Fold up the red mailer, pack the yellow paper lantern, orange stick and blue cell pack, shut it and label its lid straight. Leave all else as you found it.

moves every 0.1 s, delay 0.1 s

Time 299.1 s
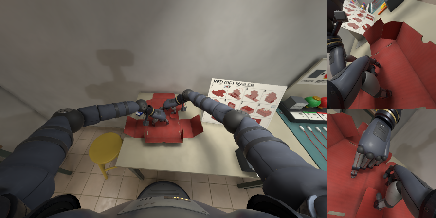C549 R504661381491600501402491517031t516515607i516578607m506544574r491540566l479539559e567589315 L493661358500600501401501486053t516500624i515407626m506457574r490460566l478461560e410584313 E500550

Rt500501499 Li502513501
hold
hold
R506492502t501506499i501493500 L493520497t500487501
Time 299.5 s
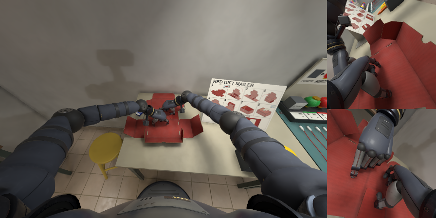C549 R503663382491600502402491517030t516516607i516578607m506544574r491540566l479539559e565590315 L493661358500600501401500486054t516500624i515407625m506457574r490460566l478461560e410584313 E500550

R514481503t501512499i501488500 L491520497
R521479507500501500500t501512500i501488500 Lt499487501i501514501
R522484509500501499500i501490500 Lt499488501
R520493508500498495500t501504500i501495500 L493520497
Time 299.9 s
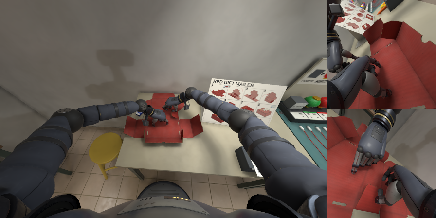C549 R510655383492600502402491518013t517527606i517566608m506544574r491540566l479539559e572587315 L492661358500600501401500486051t516498624i515407625m506457574r490460566l478461560e409583313 E500550

R517501505500494491500t501502500i501496500
R515504504500492490500t500498499i500498499 Lt500489501
R515505504501491489500t500503497i501491496m500500498r500500498l500500499e494489506 Lt500490501
R515505504501492489500t501512494i503485492m500500497r500500497l500500497e494489507 Li501513501
